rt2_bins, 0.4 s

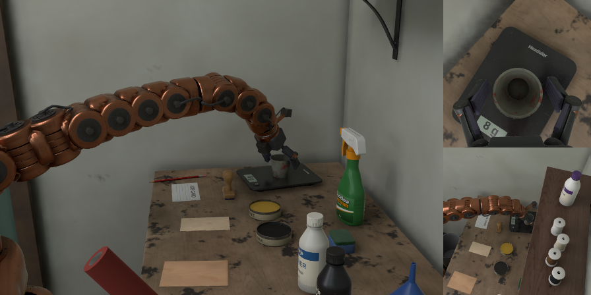R 436 -769 57, 38 -40 -83, -73 -69 0, 88. Camera -952 -491 562, 95 -7 -31, -8 -100 -2

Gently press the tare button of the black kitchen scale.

0 112 145 156 130 130 134 21
